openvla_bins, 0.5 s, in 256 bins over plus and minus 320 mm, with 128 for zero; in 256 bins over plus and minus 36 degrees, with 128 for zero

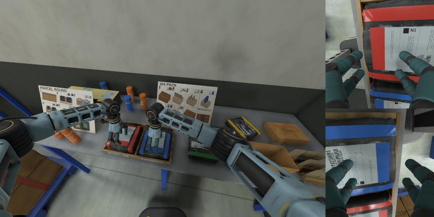R -42 195 621, -4 82 57, -19 55 -81, 85, tips 19 -51 131, 19 50 131, -19 49 131, -19 -50 131. L -254 172 646, -2 82 58, 21 -56 80, 59, tips 19 40 131, 19 -36 131, -19 -36 131, -19 36 131. Base. Head 0 44. Camera 1529, 0 -72 -70

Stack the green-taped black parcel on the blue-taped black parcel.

165 124 124 130 176 195 193 128 129 128 128 128 128 128 128 128 128 128 128 172 127 126 164 210 161 159 128 128 128 128 128 128 128 128 128 128 128 128 128 128 128 128 128
